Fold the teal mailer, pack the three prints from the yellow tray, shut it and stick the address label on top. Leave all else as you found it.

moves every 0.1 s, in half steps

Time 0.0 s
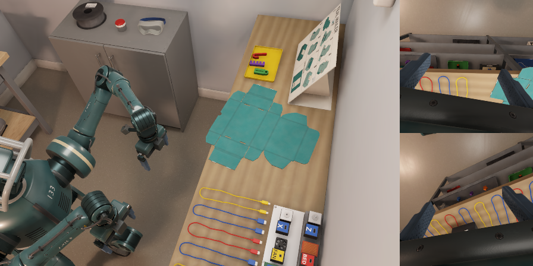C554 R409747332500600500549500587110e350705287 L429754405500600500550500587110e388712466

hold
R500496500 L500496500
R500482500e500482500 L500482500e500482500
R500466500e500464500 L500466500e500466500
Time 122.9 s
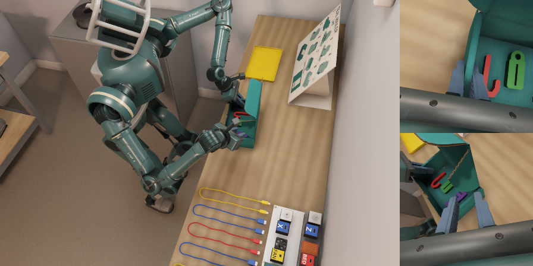C554 R506763433552566554566508426026e424776391 L516794493556582486476500403009e497711565

R459536513486590524500e477522506
R478546538487590523500e522516532
R488552550489588524500e552492534
R491554548489584524500e567464519
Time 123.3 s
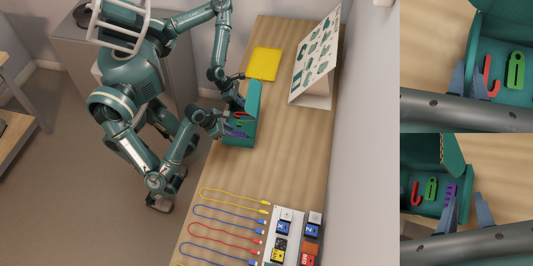C554 R500773441560580506504505400026e426779395 L516794493556582486476500403009e497711565

R500564529490562515500e549462507
R508576513494536508500e518478495
R513578502499516504500e497486483
R516570499501504503474e490484476
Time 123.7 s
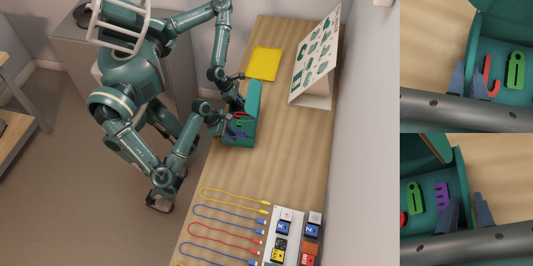C554 R502789444554583488479500402026e432773394 L516794493556582486476500403009e497711565

R508544498e494484481
R503516499e498488489 L500500500500500500511
Re501494496
L500498500
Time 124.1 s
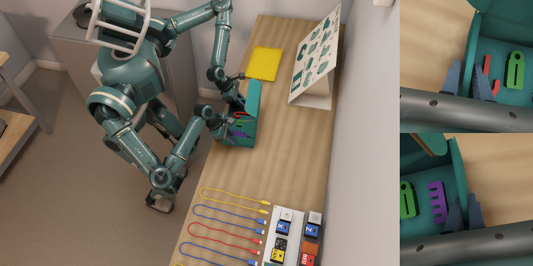C554 R503793444554583489479500402009e431770392 L516794493556582486476500403020e497711565

hold
L500496500
L494478501
L486456503
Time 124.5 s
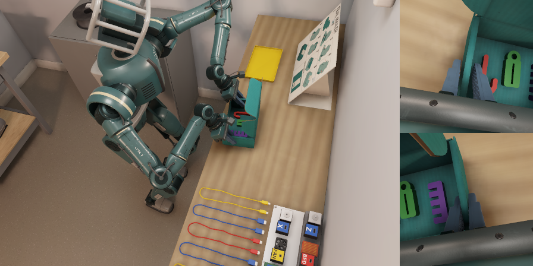C554 R503793444554584489479500402009e431770392 L515790493556582486476500403020e497710566

L481434504e483458517
L481424506499504502494e476454527
L498444513495524507500e468474568
L519470518492546512500e460494596
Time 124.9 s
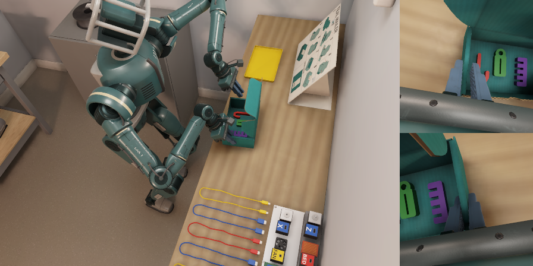C554 R503793444554584489479500402009e431770392 L513778495553583481468498405014e491702574

L527480524490558515500e454508602
L527480521491558513500e460518586
L525480517492554512500e471530563
L524482519493550510500e481548552
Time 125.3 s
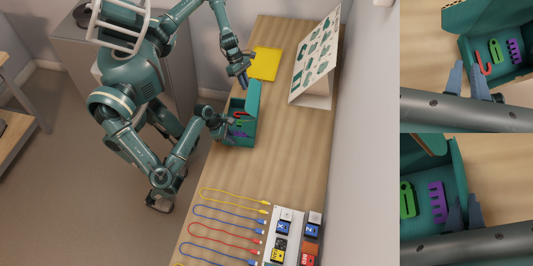C554 R503793444554583489479500402009e431770392 L519773500528585455430486430014e483706593

L522482520490550510500e489560541
L524482521492556509500e499560523
L528478519489562505500e508556506
L530476520488564504500e520556489
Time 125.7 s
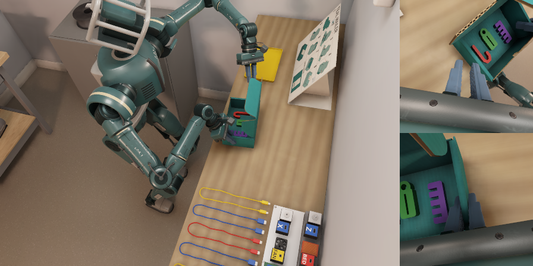C554 R503793444554584489479500402009e431770391 L525768504500582443409477466014e482718599

L535468519481568489500e520552485
L546460515469574464500
L564462503467562456500
L582474484478538468500
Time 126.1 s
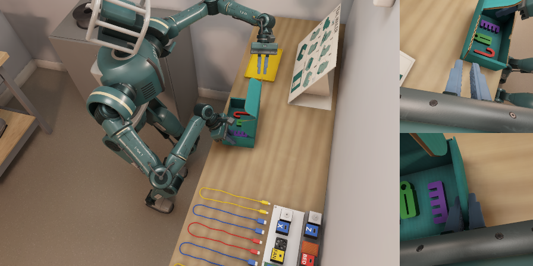C554 R503793444554584489479500402009e431770392 L537760506487571431401497516014e486727595

L567502463490520483500
L525534447
L499542453
L494524477
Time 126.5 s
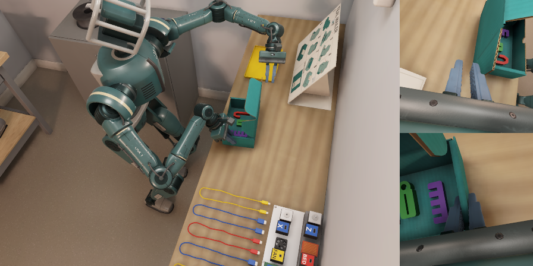C554 R503793444554584489479500402009e431770392 L543766497485569430402501522014e493730584

hold
hold
L478498504497500501512
L458500508494502501526
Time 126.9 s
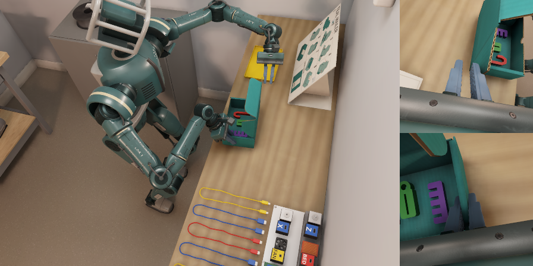C554 R503793444554584489479500402009e431770392 L539766497486568429402502522018e492731586

L458500505493502503500
L468500497492500504529
L473500483491500503500
L473502476492502502515
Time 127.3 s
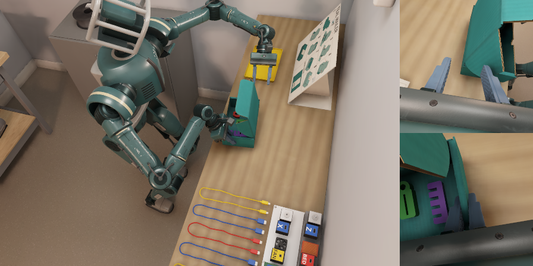C554 R503793444554583490480501402009e431770391 L533766496484564425402502522054e489732592

L473500465492502502500
L477500460492500502500
L482500459491500503500
L488500460489500502489e509502487
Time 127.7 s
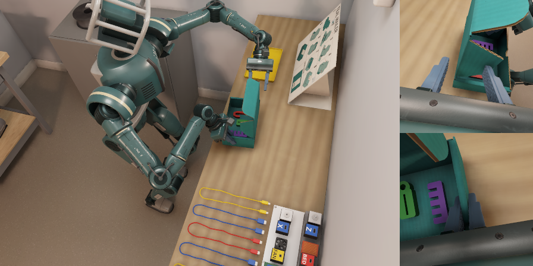C554 R503793443554584489479501402009e431770391 L528766488483558421402501522055e489734590

Re503498502 L493500464489500502500e507506486
L499498466489500502478e510510482
L503500468491500503500e508514481
L504502473491500503479e509512484
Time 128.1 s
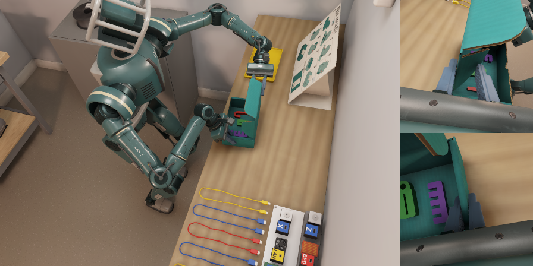C554 R503793443554584489478501402009e431770392 L528766480481552416403501523026e491736587

L505502479e507506486
L507502483498498499485
L506500487
L505500493500500500497
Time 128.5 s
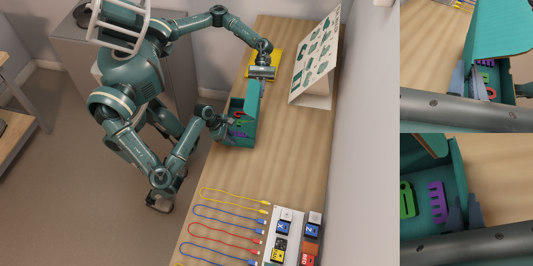C554 R503793443554584489479501402009e431770391 L529766478481550415403502523008e493737584

L505502493
L503502495500498500497
hold
L501502498500496500517
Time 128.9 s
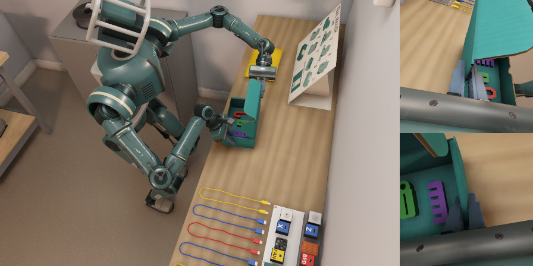C554 R503793443554584489479501402009e431770391 L529766478480550416403501524007e493737583

L498498506
L497494518501496498533
L497488539504498498500
L499480555506498499500
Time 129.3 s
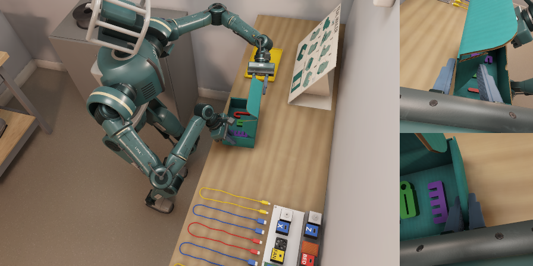C554 R503793444554584489479500402009e431770392 L529764484482552416403502522040e491736587

L504470564
L507458563507500500516
L495430545533502494500
L485408519561500486517
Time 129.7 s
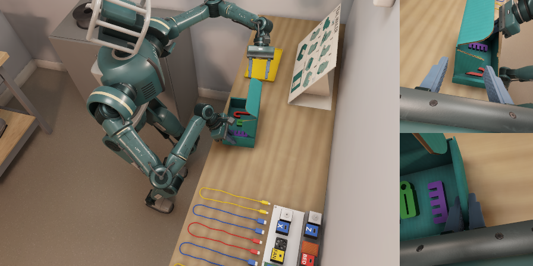C554 R503793444554584489479500402009e431770392 L529752495484566427403501523062e488729593

L488412475576496477500e532382418
L499432434578496471500e538374364
L500456405572494470500
L493478393564494471500
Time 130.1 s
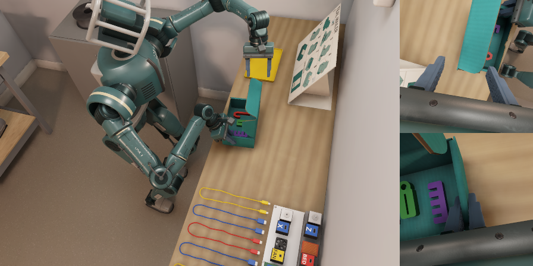C554 R503793444554584489479500402009e431770392 L528739480504596474403510521068e495704567

L488494402550494476500
L487504420537496482500
L492504455520498489500
L499502484
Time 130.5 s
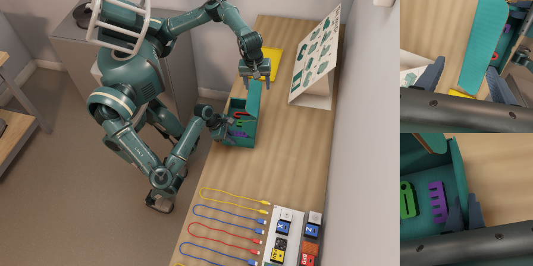C554 R503793444554584489479500402009e431770392 L526739466515599497404516522068e493696539

hold
L500502500
hold
L498500499500500500500
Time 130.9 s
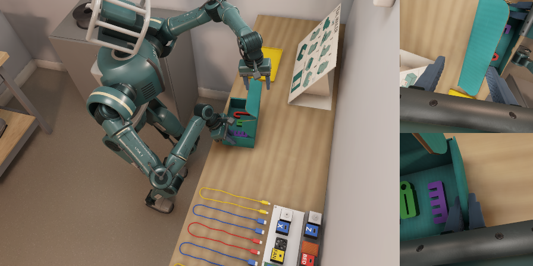C554 R503793444554584489479500402009e431770392 L526739466515599496404516522068e493696539

L502504501
L509516504501502503500
L509528504501502506500
L501536506502502508500
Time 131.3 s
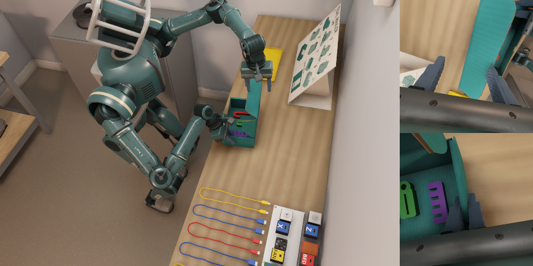C554 R503793444554584489479500402009e431770392 L527743467513599497403513523068e494698539

L492542504503500509500
L488546504504500512500
L485550504504500512500
L481548506502500511500
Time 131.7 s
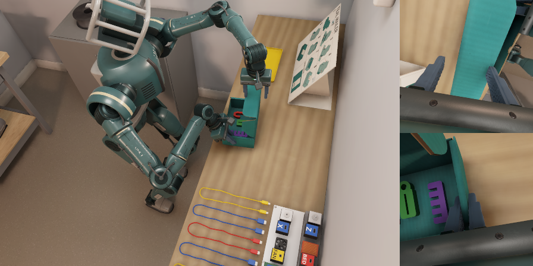C554 R503793444554584489479500402009e431770392 L524753468503600499403503523068e496703539

L477544506502500511475
L474538506503500509500
L477532506503500507473
L479524505
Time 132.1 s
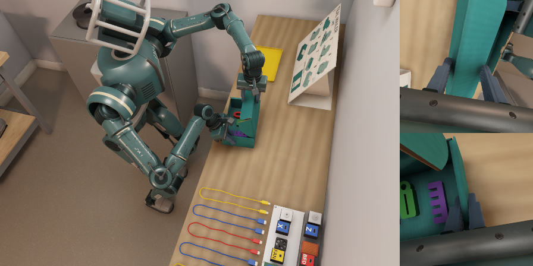C554 R503793444554584489479500402009e431770392 L519760469497600501403497523043e497707541

R500498500500500500513 L482520505499500497500
L485518504497500493497
R492480502e506482492 L486516503498500489500e499488516
R478442504e518446478 L486516503499500484500
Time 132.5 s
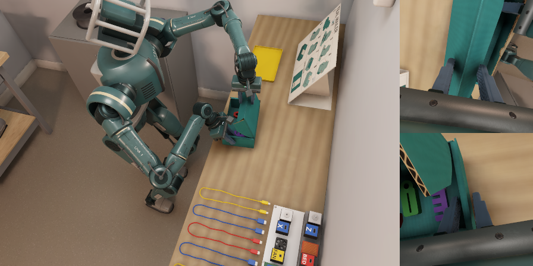C554 R502790444554584489479500402022e432768391 L515763470504600499403504523037e497706544

R465426491e509430462 L481518504495500479500
R457444456500500500500e471450446 L478522504492502470500
R463462431491490496508 L477526506491500460495
R481462429474464489500 L474532506490500454500
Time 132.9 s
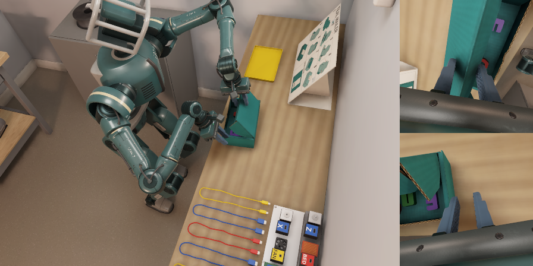C554 R494777434557581488486495401028e427757380 L510767471530595493407530522033e496702549

R494456431459446482500 L474536506490500454500
R494456421456440479500 L475538505491500457500
R485466409459446482500 L478538504493500468500
R473476399469458486500 L481534504
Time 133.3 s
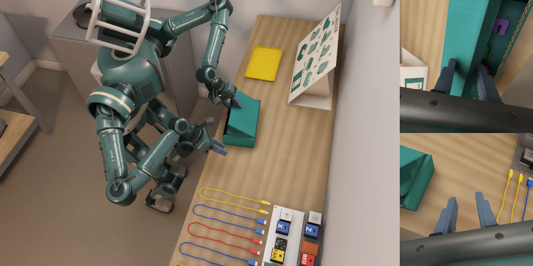C554 R492770418571569492521468408030e404747367 L506774472553584487419555519034e495700547

R465486393475468490500 L483530503501500506500
R460492389481478492500 L487524501504500519500
R457498390487482494500 L486520503506500526532
R457498393489484495500 L478516507507500532500
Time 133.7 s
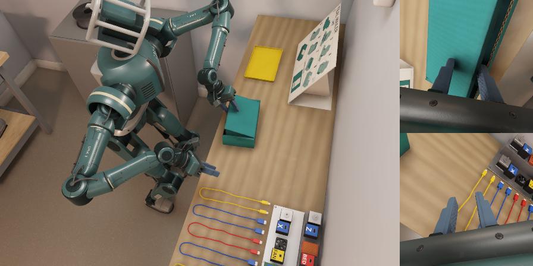C554 R482768390577563497536452420030e373734364 L501780473542590490412543521043e496703547

R459498391487484494500 L474512506507500532500
R457498393487482494500 L481512504507502529500
R457496393487484494500e444466525 L489514502506502526500
R461496398487486494500 L497516501504500519500
